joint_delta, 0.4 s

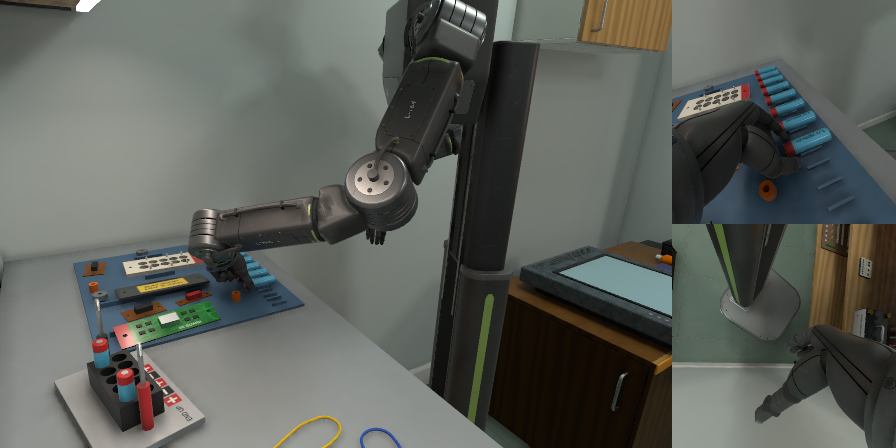R joints -58 10 -3 132 3 -72 -74, 87 -249 864, -5 -60 -80, 10 79 -60, 81, tips 13 -10 103, 18 89 104, 3 90 105, -11 90 102, -24 88 86. L joints 22 34 -37 72 90 -69 -47, 422 169 884, -43 -25 -87, -50 87 0, 16, tips 13 -19 105, 13 -59 105, 5 -37 62, -8 -33 56, -18 -33 50. Torso joints 901. Base. Camera 298 1018 1285, -6 -95 -31, -100 5 3

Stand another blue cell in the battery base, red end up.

Rt500500500 L500494499490499503493494t500495500i500504500m500501500r500500499l500500499 B500500500
